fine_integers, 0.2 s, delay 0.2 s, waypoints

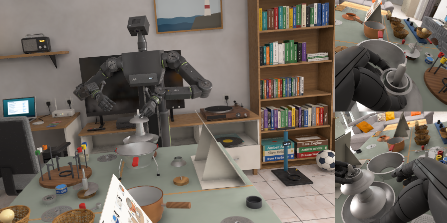R 422 -130 1039, -7 79 -61, 100 9 0, 81, tips 13 -10 103, 18 89 104, 3 90 105, -11 90 102, -24 88 86. L 496 48 987, 32 -74 -59, -91 -41 2, 27, tips 13 -17 104, 12 -75 106, 5 -38 52, -9 -36 47, -18 -35 43. Base. Camera 2134 488 1348, -97 -16 -20, -15 99 -8
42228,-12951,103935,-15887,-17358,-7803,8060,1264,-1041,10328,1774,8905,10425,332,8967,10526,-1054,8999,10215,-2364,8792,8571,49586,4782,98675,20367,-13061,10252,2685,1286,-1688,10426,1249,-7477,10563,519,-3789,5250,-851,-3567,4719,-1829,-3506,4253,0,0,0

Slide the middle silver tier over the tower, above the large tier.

42220,-12953,103942,-15886,-17359,-7806,8060,1252,-1034,10329,1776,8898,10428,330,8961,10529,-1056,8989,10218,-2363,8785,8576,49500,4777,94592,20511,-13280,10260,1260,1448,-2887,10215,1337,-6287,10564,520,-3791,5242,-862,-3587,4718,-1798,-3508,4242,18,-49,1
